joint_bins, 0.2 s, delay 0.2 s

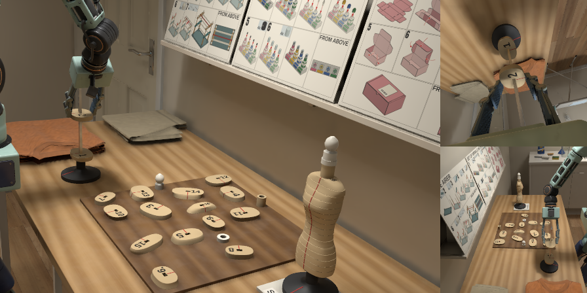R joints -40 13 -28 138 68 45 47, 339 238 205, 1 59 -81, -100 2 0, 57. Torso joints 394. Base. Camera -115 -1189 634, 51 79 -33, 85 -52 7

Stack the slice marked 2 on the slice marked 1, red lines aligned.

135 150 136 128 155 130 97 97 128 128 128 128
